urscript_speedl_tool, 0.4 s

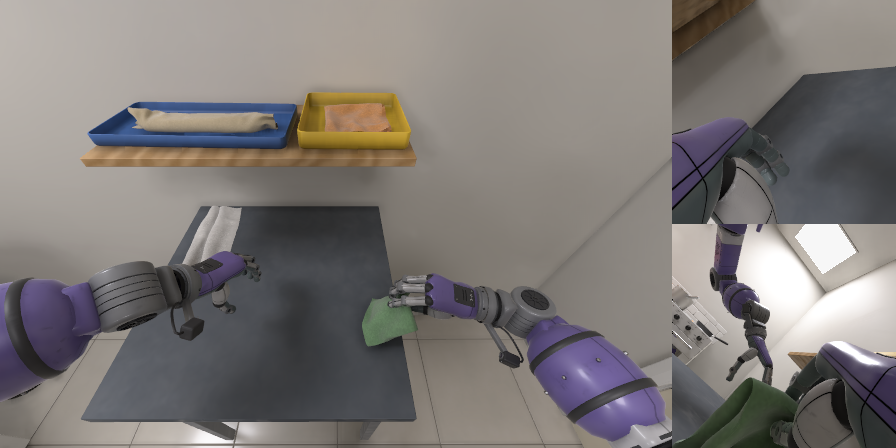R 121 469 252, -76 59 26, -61 -79 -1, 0, tips 16 43 122, 21 57 125, 3 57 124, -13 53 122. L -191 472 280, 6 99 12, -42 14 -90, 59, tips 15 -10 124, 21 -84 125, 4 -84 125, -13 -85 122. Base. Head 0 45. Camera 561, 0 70 71, 100 0 0

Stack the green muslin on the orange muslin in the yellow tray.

speedl(in_tool([-0.015, 0.056, -0.025, 0.05, 0.01, 0.00]), a=5) # right
rq_move(255) # right
set_thumb([0.000, 0.000, 0.000]) # right
set_index([0.000, 0.000, 0.000]) # right
set_middle([0.000, 0.000, 0.000]) # right
set_ring([0.000, 0.000, 0.000]) # right
speedl(in_tool([0.000, 0.000, 0.000, 0.00, 0.00, 0.00]), a=5) # left
rq_move(96) # left
set_thumb([0.000, 0.000, 0.000]) # left
set_index([0.000, 0.000, 0.000]) # left
set_middle([0.000, 0.000, 0.000]) # left
set_ring([0.000, 0.000, 0.000]) # left
set_base([0.000, 0.000, 0.000])
set_head([0.00, 0.00])
